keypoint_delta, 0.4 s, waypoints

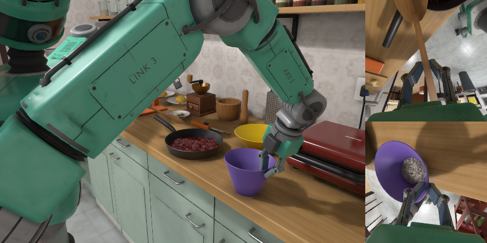R 210 374 644, -19 94 29, 50 35 -80, 6. L -136 307 1047, -36 93 9, 0 9 -100, 16. Base. Camera 469, -1 34 94, 100 2 0

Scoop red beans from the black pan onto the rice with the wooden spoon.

R500500500503502495497497505 L512514479490493525502500492
